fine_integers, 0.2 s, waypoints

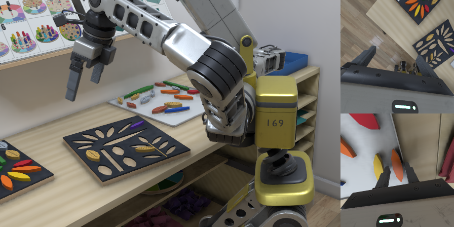R 192 -630 27, 0 0 -100, -59 -80 0, 40. L 365 319 386, 40 -2 -91, -5 -100 0, 110. Base. Camera -46 1120 668, 24 -89 -38, -97 -23 -7
19218,-62969,2733,-29841,9819,-22,4036,36467,31925,38584,30597,-825,6476,11000,0,0,0

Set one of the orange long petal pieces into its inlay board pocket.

19199,-62972,2576,-29840,9822,-28,4036,36466,31929,38586,30595,-824,6478,11000,-4,1,0
